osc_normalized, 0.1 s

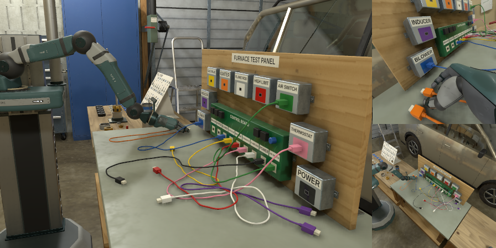R 269 716 12, -32 80 -51, 93 38 0, 18, tips 16 24 125, 15 71 126, 6 43 74. Base. Camera 1633 280 395, -92 30 -24, 31 95 0

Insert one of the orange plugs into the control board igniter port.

[0.000, 0.000, 0.000, 0.000, 0.000, 0.000, 0.80, 0.000, 0.000, 0.000, 0.000, 0.000, 0.000, 0.000, 0.000, 0.000, 0.000, 0.000, 0.000]
